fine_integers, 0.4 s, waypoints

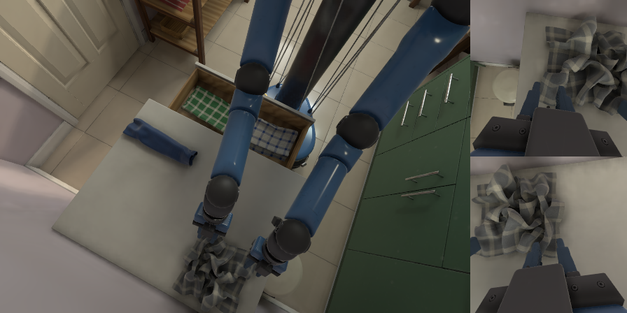R 808 -63 828, 50 6 -87, 11 -99 0, 30. L 825 102 828, 50 -4 -87, -8 -100 0, 32. Base. Camera 765 -55 1521, -30 -6 -95, -45 89 8
80847,-6281,82847,-30006,-1689,-8040,3030,82453,10200,82769,30117,-1191,8060,3157,0,0,0

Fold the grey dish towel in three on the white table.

81067,-6558,80090,-30176,-896,-8034,3030,82426,9687,80055,29768,-2769,7939,3157,8,0,0
